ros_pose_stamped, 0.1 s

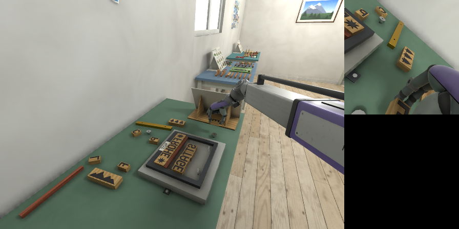R 247 -755 80, 0 0 -100, 94 -35 0, 40, tips 15 17 122, 24 71 123, 6 72 123, -8 29 70, -17 30 61. Base. Camera 371 28 536, 12 -87 -48, -99 -14 -1
pose: {position: {x: 0.2474, y: -0.7547, z: 0.0798}, orientation: {x: 0.821, y: 0.570, z: 0.000, w: 0.000}}
gripper: {position: 0.0399}
thumb: {thumb_x: 0.0150, thumb_y: 0.0167, thumb_z: 0.1220}
index: {index_x: 0.0239, index_y: 0.0715, index_z: 0.1228}
middle: {middle_x: 0.0060, middle_y: 0.0717, middle_z: 0.1226}
ring: {ring_x: -0.0079, ring_y: 0.0291, ring_z: 0.0702}
little: {little_x: -0.0166, little_y: 0.0304, little_z: 0.0610}
base: {forward: 0.0000, left: 0.0000, turn_left: 0.000}

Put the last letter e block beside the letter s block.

pose: {position: {x: 0.2817, y: -0.7068, z: 0.0908}, orientation: {x: 0.819, y: 0.574, z: 0.001, w: -0.001}}
gripper: {position: 0.0252}
thumb: {thumb_x: 0.0167, thumb_y: 0.0361, thumb_z: 0.1172}
index: {index_x: 0.0228, index_y: 0.0613, index_z: 0.1210}
middle: {middle_x: 0.0056, middle_y: 0.0614, middle_z: 0.1196}
ring: {ring_x: -0.0079, ring_y: 0.0282, ring_z: 0.0662}
little: {little_x: -0.0160, little_y: 0.0304, little_z: 0.0581}
base: {forward: 0.0000, left: 0.0001, turn_left: 0.000}
